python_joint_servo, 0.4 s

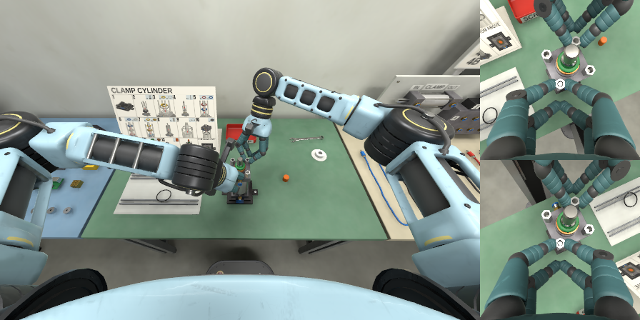R joints 84 21 -87 75 111 -95 -9, 447 -32 188, -42 20 -89, 43 91 0, 7, tips 19 -11 130, 19 12 131, -19 5 129, -19 -6 129. L joints 87 36 -95 138 -122 82 -11, 365 31 187, 40 -19 -90, -43 -90 0, 7, tips 19 12 130, 19 -12 130, -19 -5 128, -19 6 128. Torso joints 776. Base. Head 0 54. Camera 127 0 616, 58 0 -81, 0 -100 0
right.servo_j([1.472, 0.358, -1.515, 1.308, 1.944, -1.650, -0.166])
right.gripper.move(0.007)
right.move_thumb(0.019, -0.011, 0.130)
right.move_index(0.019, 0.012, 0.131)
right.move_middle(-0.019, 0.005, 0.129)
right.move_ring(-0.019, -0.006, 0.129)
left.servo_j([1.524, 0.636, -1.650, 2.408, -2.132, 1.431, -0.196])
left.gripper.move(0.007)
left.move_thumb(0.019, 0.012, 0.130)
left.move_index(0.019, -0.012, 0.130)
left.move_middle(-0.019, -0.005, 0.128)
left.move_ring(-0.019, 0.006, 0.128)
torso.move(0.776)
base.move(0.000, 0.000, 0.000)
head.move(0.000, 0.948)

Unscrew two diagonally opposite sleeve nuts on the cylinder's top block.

right.servo_j([1.463, 0.431, -1.503, 1.403, 1.938, -1.582, -0.001])
right.gripper.move(0.017)
right.move_thumb(0.019, -0.017, 0.130)
right.move_index(0.019, 0.018, 0.131)
right.move_middle(-0.019, 0.012, 0.129)
right.move_ring(-0.019, -0.011, 0.129)
left.servo_j([1.530, 0.715, -1.657, 2.423, -2.111, 1.325, -0.390])
left.gripper.move(0.018)
left.move_thumb(0.019, 0.018, 0.131)
left.move_index(0.019, -0.018, 0.130)
left.move_middle(-0.019, -0.011, 0.128)
left.move_ring(-0.019, 0.012, 0.128)
